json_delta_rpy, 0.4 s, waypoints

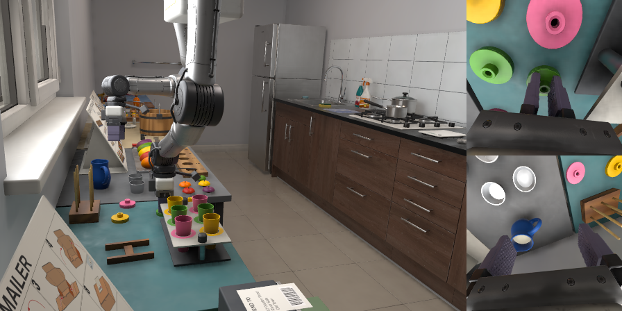R 244 -183 985, 1 15 -99, 18 97 15, 94. L 110 42 803, 0 0 -100, 10 100 0, 16. Base. Camera 265 1199 1262, -30 -92 -24, -95 30 4

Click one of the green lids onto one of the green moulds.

{"left": {"position": {"x": 0.0, "y": 0.1, "z": 17.0}, "grip": 0.09}}
